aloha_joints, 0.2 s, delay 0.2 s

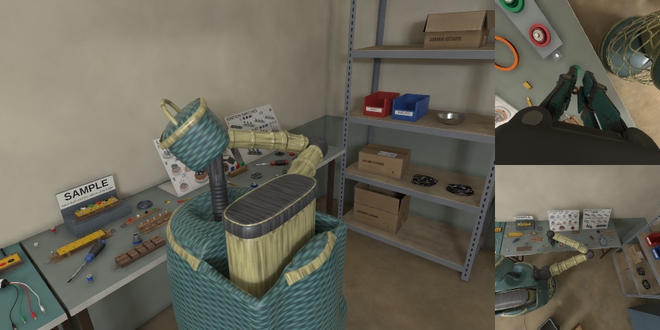R joints 122 78 86 139 116 102 27, 424 -317 112, -1 1 -100, -61 79 1, 12. Torso joints 401. Base. Camera -514 489 735, 63 -67 -39, -75 -66 -6
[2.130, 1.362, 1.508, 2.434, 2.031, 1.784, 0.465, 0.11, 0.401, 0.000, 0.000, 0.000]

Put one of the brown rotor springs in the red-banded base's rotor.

[2.137, 1.549, 1.470, 2.377, 1.926, 1.877, 0.226, 0.08, 0.401, 0.000, 0.000, 0.000]
